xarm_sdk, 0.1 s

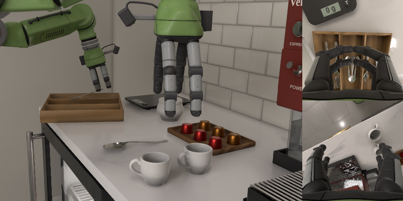R 526 -399 212, 0 0 -100, 39 92 0, 126, tips 18 -74 147, 18 74 147, -18 74 147, -18 -74 147. L 670 267 79, 26 -10 -96, -35 -94 0, 0, tips 18 8 130, 18 -6 130, -18 -10 131, -18 10 131. Camera 219 -867 340, 48 85 -24, 87 -48 2
right.set_servo_cartesian([525.7, -398.7, 212.4, 180.0, 0.1, 156.9])
right.set_gripper_position(850)
right.move_thumb(18.4, -73.8, 146.7)
right.move_index(18.4, 73.6, 146.7)
right.move_middle(-18.4, 73.6, 146.7)
right.move_ring(-18.4, -73.7, 146.7)
left.set_servo_cartesian([669.8, 266.9, 78.6, 180.0, -16.1, -20.5])
left.set_gripper_position(0)
left.move_thumb(18.4, 7.5, 130.2)
left.move_index(18.4, -5.7, 130.1)
left.move_middle(-18.4, -9.6, 130.7)
left.move_ring(-18.4, 9.8, 130.7)

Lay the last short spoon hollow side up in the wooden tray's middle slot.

right.set_servo_cartesian([525.7, -398.6, 212.4, 179.9, 0.1, 156.9])
left.set_servo_cartesian([670.1, 266.3, 74.3, 179.9, -16.1, -20.5])
left.move_thumb(18.4, 7.2, 129.1)
left.move_index(18.4, -3.9, 129.0)
left.move_middle(-18.4, -6.0, 129.0)
left.move_ring(-18.4, 6.1, 129.0)
